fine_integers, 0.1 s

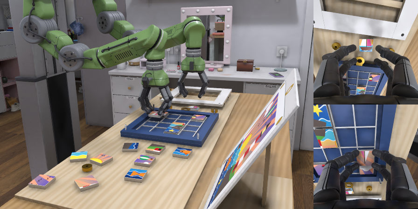R 486 -150 61, 0 -1 -100, -100 0 0, 28, tips 18 -22 146, 18 22 146, -18 22 146, -18 -25 146. L 574 40 81, 0 0 -100, 99 11 0, 43, tips 18 29 147, 18 -30 147, -18 -29 147, -18 30 147. Base. Camera 884 -1132 400, -36 89 -29, 93 36 -3
48600,-15015,6108,22133,-22221,36,2796,1843,-2163,14572,1842,2234,14582,-1842,2210,14620,-1842,-2465,14626,57367,3970,8109,-20921,-23403,-11,4296,1842,2946,14671,1842,-2950,14658,-1842,-2950,14658,-1842,2951,14659,0,0,0

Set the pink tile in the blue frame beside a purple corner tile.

48484,-15008,6014,22224,-22215,-8,1350,1843,-661,13977,1842,-17,13684,-1842,-90,13718,-1842,-17,13675,57379,3991,7484,-20913,-23393,-16,4345,1842,2971,14676,1842,-3042,14695,-1842,-3042,14695,-1842,3044,14696,-1,-8,3
